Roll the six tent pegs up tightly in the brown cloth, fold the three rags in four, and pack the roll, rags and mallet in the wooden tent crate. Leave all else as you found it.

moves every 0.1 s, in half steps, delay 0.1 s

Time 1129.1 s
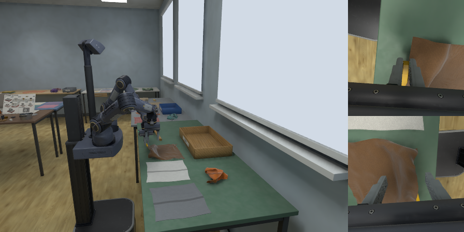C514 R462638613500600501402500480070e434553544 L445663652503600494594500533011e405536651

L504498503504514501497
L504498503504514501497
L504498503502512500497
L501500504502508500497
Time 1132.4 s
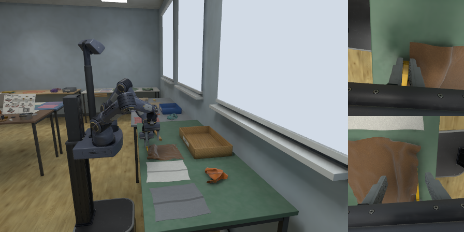C514 R462638613500600501402500480070e434553544 L445669654499600502598500522011e408542646

hold
hold
hold
hold
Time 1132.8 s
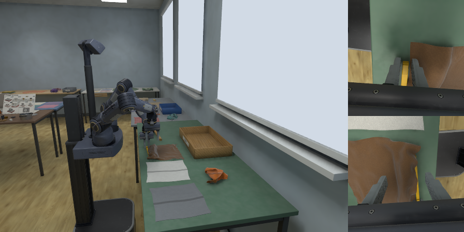C514 R462638613500600501402500480070e434553544 L445670654499600502598500522019e408542646

hold
L497474504e482488497
L497452506498500500507e471472505
L497450514492500499500e480462531
L498460522486500497514
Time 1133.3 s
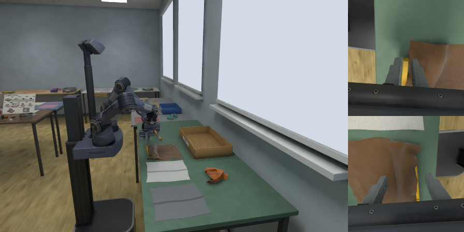C514 R462638613500600501402500480070e434553544 L445663654500600501598500522019e405539646

L499474530478500496500
L500480535471502493515
L499484540469502492500
L499482540469500492507
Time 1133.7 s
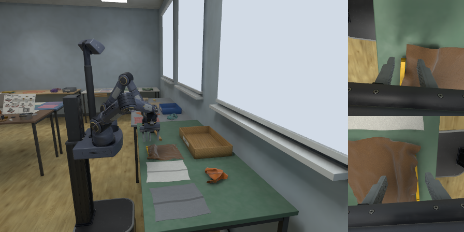C514 R462638613500600501402500480070e434553544 L445658661503599484598500521041e407531664

L499482538469500494500
L499482538469502494507
L501480541469502492500
L499480540469500492508
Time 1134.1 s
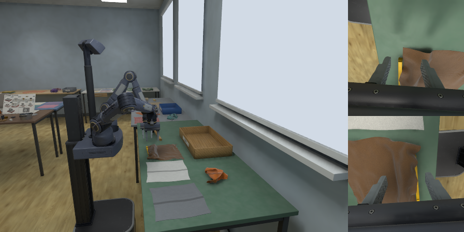C514 R462638613500600501402500480070e434553544 L445654669507592461598501521055e410528694

L497480538469500494500e490514588
L499480538469500494507e491516572
L501480539469502492500
L499480536471502493500
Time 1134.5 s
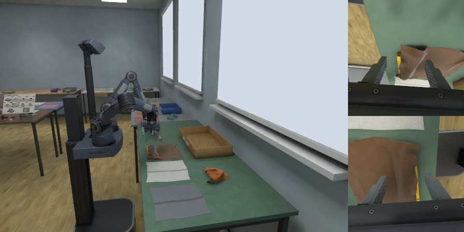C514 R462638613500600501402500480070e434553544 L446650677512580441598501520070e407531713

L498488524482500497500
L499496508494500499500
hold
hold
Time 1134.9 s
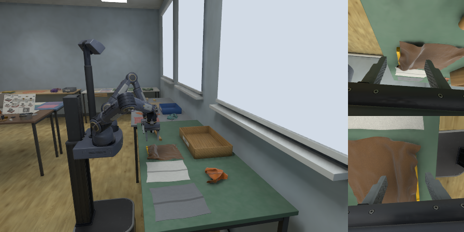C514 R461638613500600501402500480070e434553544 L446648682513573433598500520070e406534721

hold
hold
R495512517498500500505
R491526537498500500510
R490530545e541526532
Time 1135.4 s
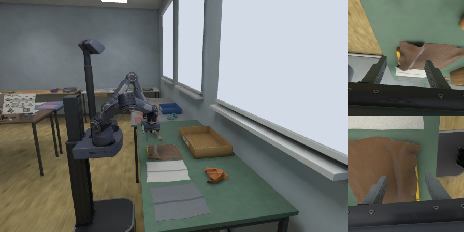C514 R461639614500600500402500480070e435554545 L446648681513573433598500519070e406534721

R490530545500500500514e541528534
R490530543e537524533
R490530543500500500505e534522537
R490530543e534524539
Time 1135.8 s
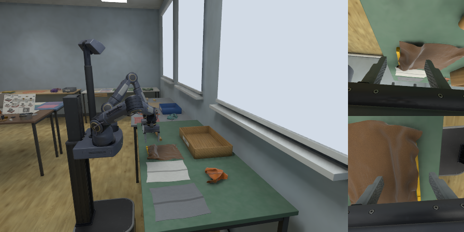C514 R460646624500600500402500480084e444559553 L446648681513573433598500519070e406533721

R488530541e531526540
R490536533
R494542521
R498544510
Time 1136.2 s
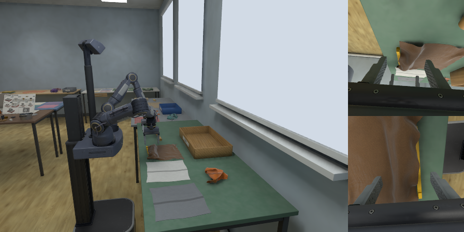C514 R458654632500600499402500480089e450564561 L446648681513573433598500520070e406534721

R497546504500500498503
R498530500
hold
hold
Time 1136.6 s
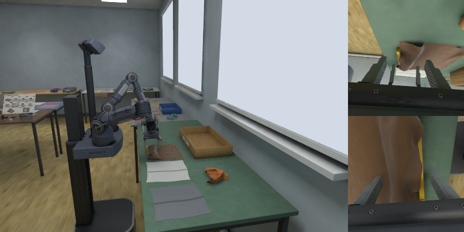C514 R458662634500600499402500480091e453569564 L446648681513573433598500519070e406533721

hold
L498498500
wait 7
R498502498
R498506498
R498510500
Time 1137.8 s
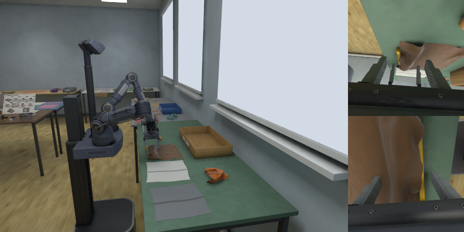C514 R458663634500600500402500480092e453569564 L446648682513573433598500519070e406533721

R498510500
R498510500
R498510498502500500500e503516494
R500510498502500502497
